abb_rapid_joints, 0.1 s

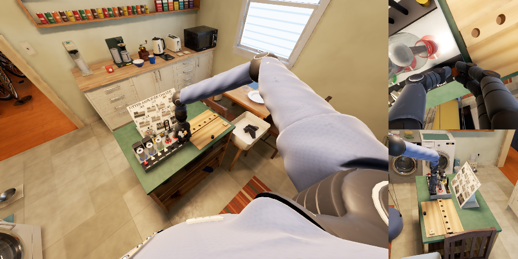R joints 88 28 -116 98 -63 -6 -105, 748 -114 924, 0 0 -100, -10 -99 0, 7, tips 0 -15 176, 15 14 177, -15 15 178. Torso joints 909. Base. Head -17 49. Camera 149 -13 1724, 62 -20 -76, -29 -96 1
MoveAbsJ [88.2,28.2,-116.2,97.7,-62.9,-6.0,-105.4], vmax, fine, tool0;
g_MoveTo 6.9;
Set_thumb [0.0,-15.3,176.1];
Set_index [15.2,13.6,176.6];
Set_middle [-15.2,14.6,177.5];
Set_torso [908.7];
Set_base [0.0,0.0,0.0];
Set_head [-16.9,48.5];

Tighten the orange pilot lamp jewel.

MoveAbsJ [88.1,28.2,-116.0,97.7,-63.2,-6.1,-104.1], vmax, fine, tool0;
g_MoveTo 0.0;
Set_thumb [0.0,-0.8,169.5];
Set_index [15.2,6.9,173.7];
Set_middle [-15.2,2.4,172.8];
